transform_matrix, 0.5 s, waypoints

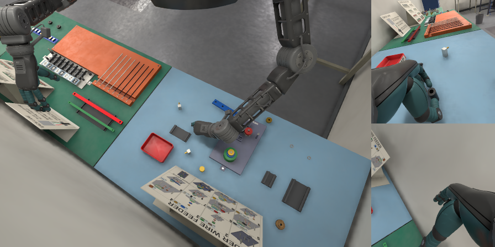R 405 -466 411, 0 0 -100, 100 0 0, 96, tips 15 -12 123, 21 106 124, 4 106 125, -13 107 122. L 357 33 20, -30 5 -95, 16 99 0, 16, tips 17 -25 107, 17 -69 107, 6 -44 74, -10 -40 66. Base. Camera 751 64 974, -40 -12 -91, -6 99 -10
right matrix: -0.001 1.000 0.000 0.405 1.000 0.001 0.000 -0.466 0.000 0.000 -1.000 0.411; gripper: 0.096; thumb: 0.015 -0.012 0.123; index: 0.021 0.106 0.124; middle: 0.004 0.106 0.125; ring: -0.013 0.107 0.122
left matrix: -0.941 0.157 -0.301 0.357 0.149 0.988 0.049 0.033 0.305 0.002 -0.952 0.020; gripper: 0.016; thumb: 0.017 -0.025 0.107; index: 0.017 -0.069 0.107; middle: 0.006 -0.044 0.074; ring: -0.010 -0.040 0.066
base: 0.000 0.000 0.000

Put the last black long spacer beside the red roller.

left matrix: -0.941 0.157 -0.300 0.357 0.149 0.988 0.050 0.033 0.304 0.002 -0.953 0.020; gripper: 0.006; thumb: 0.018 -0.030 0.107; index: 0.018 -0.059 0.108; ring: -0.010 -0.041 0.065
base: 0.000 0.000 -0.001
